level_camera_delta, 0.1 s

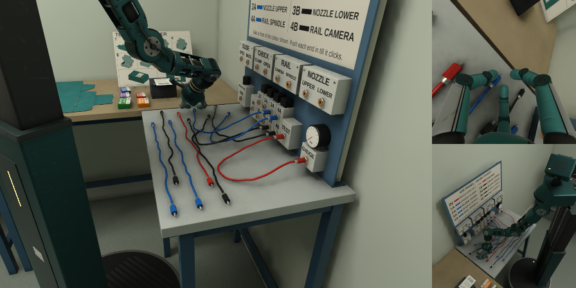R -87 406 1166, -5 64 76, 84 -38 38, 27, tips 0 -22 152, 19 11 153, -19 11 153. Base. Camera 444, 1 46 89, 100 -2 0

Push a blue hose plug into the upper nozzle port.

R504514500500500500495t500503500i497499500m503498500
